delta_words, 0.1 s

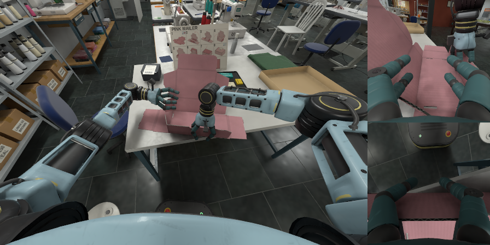R 89 512 307, -3 98 -22, -99 0 11, 35, tips 19 -25 130, 19 25 131, -19 26 131, -19 -26 131. L -44 426 463, 98 14 -13, -12 -9 -99, 60, tips 18 38 131, 19 -38 131, -19 -38 131, -19 38 132. Base. Head 3 53. Camera 1334, 0 80 60, 100 0 0

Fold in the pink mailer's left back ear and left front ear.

R right 2 down 4 near 1 tipnear 1 close 1t500500500i500500499m500501500r500493501 L left 1 down 4 near 14 tipaway 0 open 1t500499500i500500500m500500500r500500500 B500500500 E500499
